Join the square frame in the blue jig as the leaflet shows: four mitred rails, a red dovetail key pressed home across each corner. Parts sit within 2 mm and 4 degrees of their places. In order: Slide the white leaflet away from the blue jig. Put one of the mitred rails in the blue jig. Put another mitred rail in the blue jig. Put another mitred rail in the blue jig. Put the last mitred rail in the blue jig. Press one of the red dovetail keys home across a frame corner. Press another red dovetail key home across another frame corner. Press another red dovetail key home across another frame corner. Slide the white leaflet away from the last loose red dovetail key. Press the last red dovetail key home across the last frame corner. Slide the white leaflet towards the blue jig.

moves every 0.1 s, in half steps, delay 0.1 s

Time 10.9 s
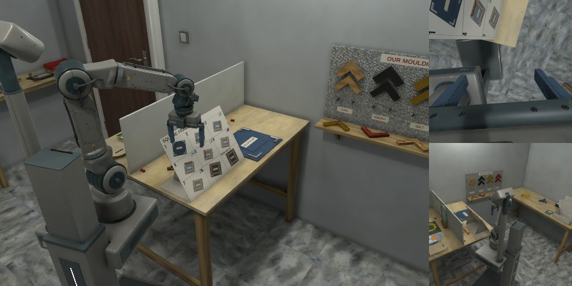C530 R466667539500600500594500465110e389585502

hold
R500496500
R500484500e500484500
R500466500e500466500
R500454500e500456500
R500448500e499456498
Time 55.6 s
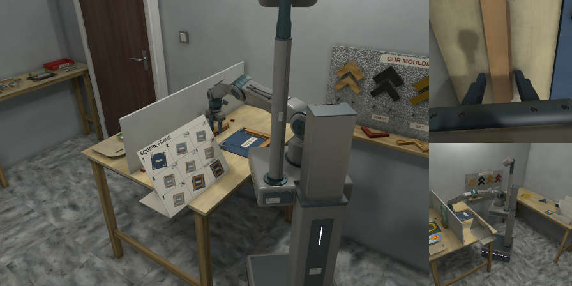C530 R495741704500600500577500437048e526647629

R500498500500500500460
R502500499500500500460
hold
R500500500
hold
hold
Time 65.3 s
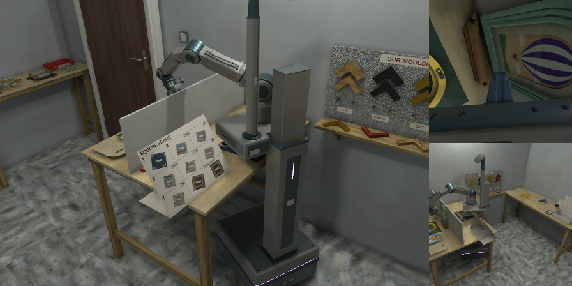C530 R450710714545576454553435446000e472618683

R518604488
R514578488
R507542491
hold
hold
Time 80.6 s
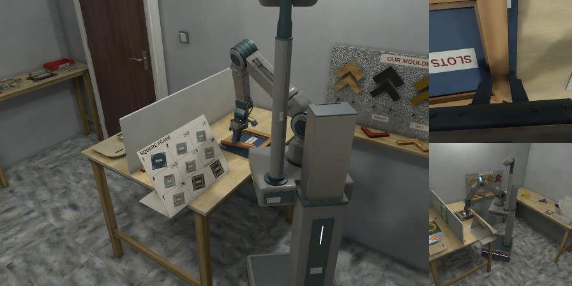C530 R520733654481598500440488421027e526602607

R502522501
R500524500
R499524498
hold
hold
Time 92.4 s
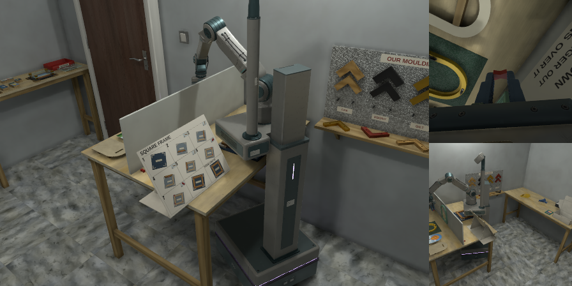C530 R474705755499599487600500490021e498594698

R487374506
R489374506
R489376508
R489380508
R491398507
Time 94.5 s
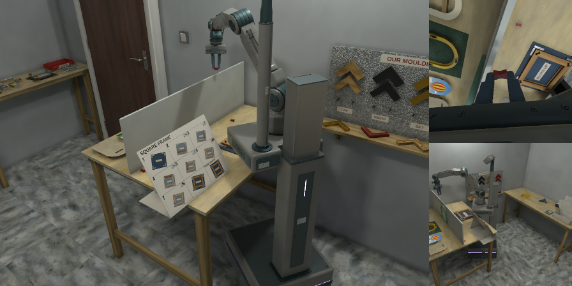C530 R502658736497599487597500476021e528580665

B430503461
B430503461
B432502463
B436502464
B440502465
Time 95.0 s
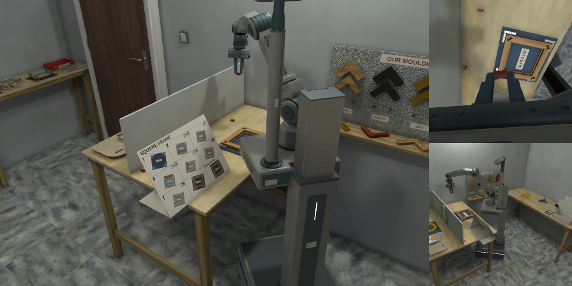C530 R530658709495599487592500462021e546580635

B445502468
B452502473
B460501478
B469501483
R498500500 B478501489
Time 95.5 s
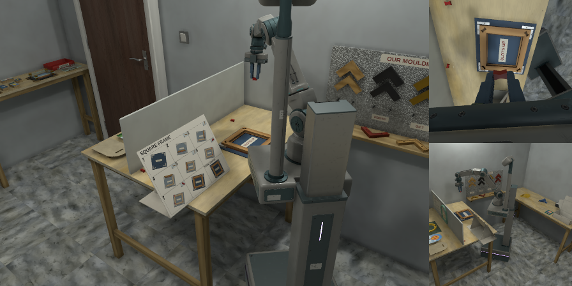C530 R549658688493599488588500452021e556580611

R498500501 B488500494
hold
hold
hold
hold
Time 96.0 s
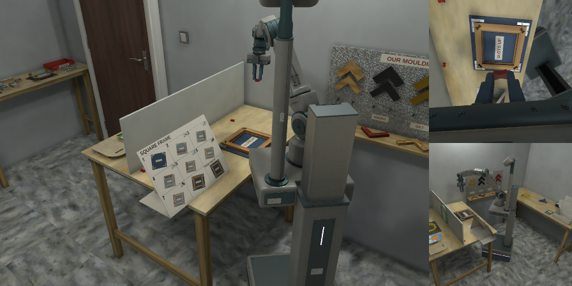C530 R550658684493599488587500451021e558580605

hold
hold
R494528508500494500500 B500500500
R487558514500486500500
R482588524500478500500
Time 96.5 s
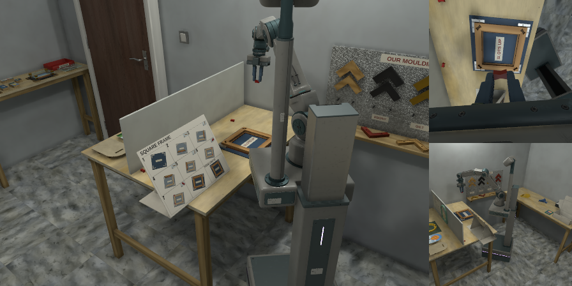C530 R550661685494599488589500454021e558581606

R478604527502472499500
R477612529502472499500
R477614529502472499500
R477614529500470500500
R477612529500470500500
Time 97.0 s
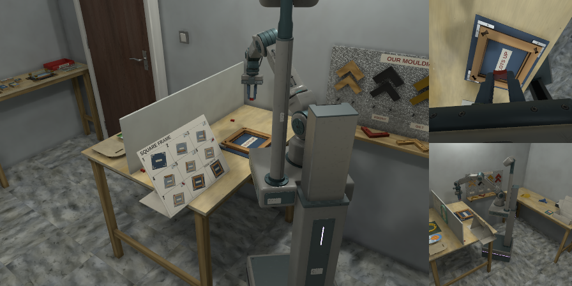C530 R544690692498599487597499477021e553594618

R476612527502472499500
R476614527502472501500
R475612528501472502500e481588543
R478608527500472500500
R484592519500480500500
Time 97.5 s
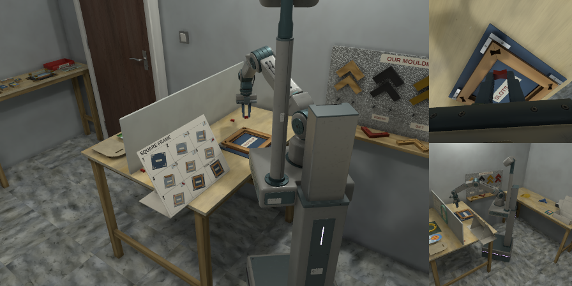C530 R538720700501599486600500504021e548615632

R492568508500490500500
R499536502
R500512500
R500500500
hold
hold
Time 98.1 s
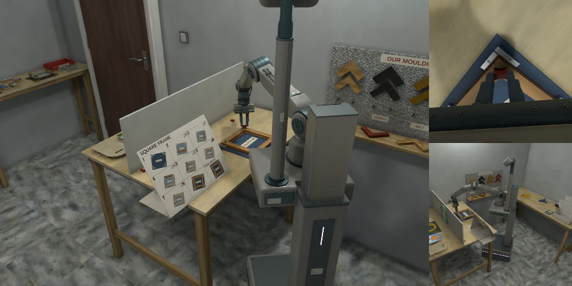C530 R536733702502599486599499511021e547628636

R501502498
R501506498501498502500
hold
hold
R499500498
hold
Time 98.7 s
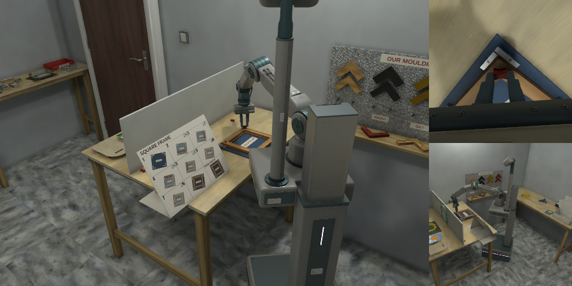C530 R536734702501599486599500512021e547628636

hold
R500506500
R499512498499502498500
R499516498
R500516500
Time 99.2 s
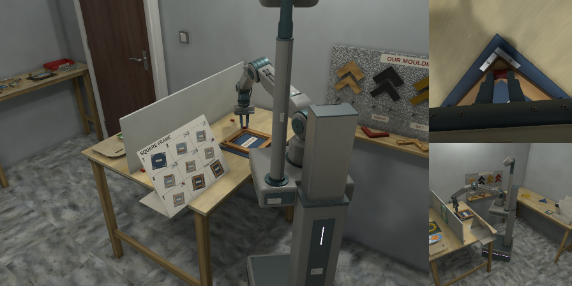C530 R536735701502599486599499511021e547629637

R500510500
hold
R502504499
hold
R502504499500500500510
R502504499500500500509
hold
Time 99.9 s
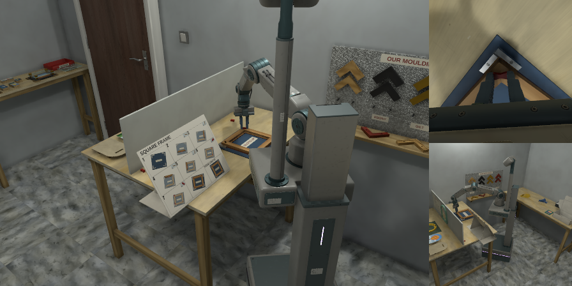C530 R536737701502599487599500511030e546630637

hold
R500502500
R500490500502500499500
R500476500509500502500
R501478502518500503500
R501492504521500502500
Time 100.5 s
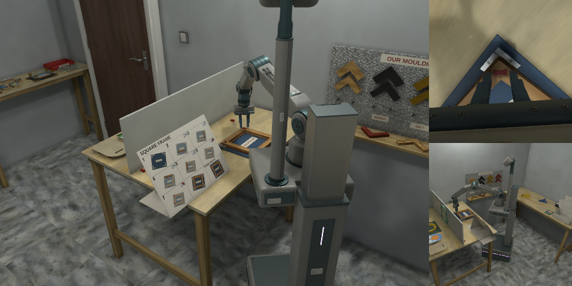C530 R536734701501600491599500511030e546627636

R499500504515500500500
R499500502506500500500
R500500500
R502500499500500500470
hold
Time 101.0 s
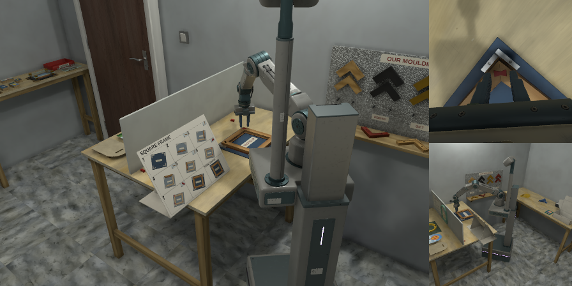C530 R536734702500600500599500511029e545621633

hold
hold
R500500500
R500508500
R500518500
R500524500
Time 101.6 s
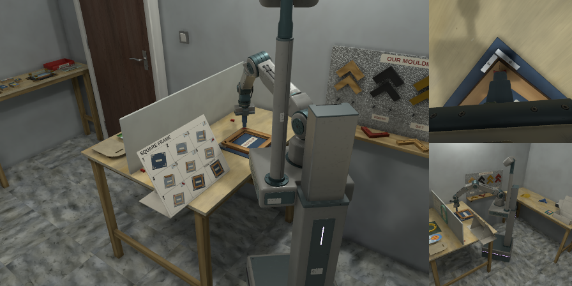C530 R536734702501600500599499511000e545621633

R500524500
R500522500
R500528500
R500530500
hold
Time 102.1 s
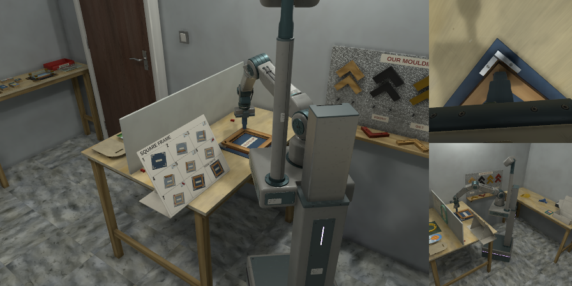C530 R536737702500600500599500511000e545624634

hold
R499500498500502500500
R496470499500510500500
R487442499500530500500
R481428497500552500538
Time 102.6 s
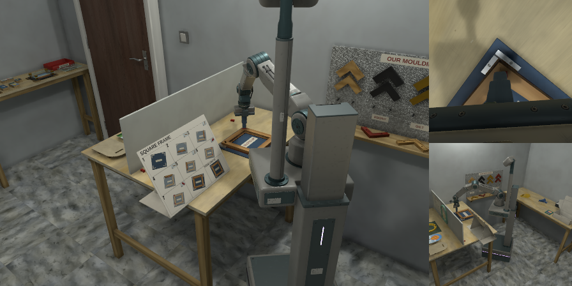C530 R535733702500600500600500506000e545622633

R477438498500564500500
R475452501500566500500
R479464500500556500500
R485472500500542500500
R494484500500522500500
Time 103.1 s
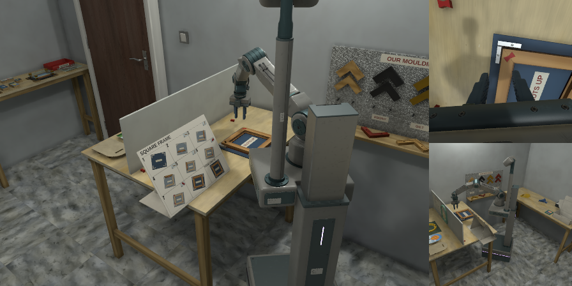C530 R529719702500600500589500454038e540616627

R498494499500508500500
hold
hold
B501500500
B509500500
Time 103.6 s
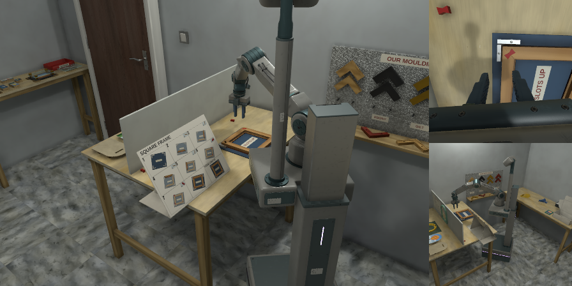C530 R529718702500600500585500448038e538615626

B524500500
B540500500
B550500500
B554500500
R500500500 B550500500
